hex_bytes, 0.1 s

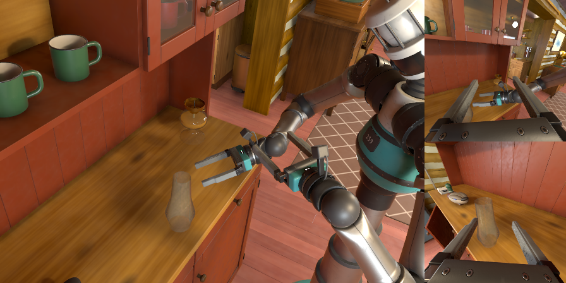R 36 785 874, -91 32 -27, -24 13 96, 79. L 187 553 731, -42 7 91, 89 -18 42, 80. Camera 949, 5 61 79, 100 -8 0

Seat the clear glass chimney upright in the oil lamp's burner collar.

8127918268057D278F02E800800800800800800000
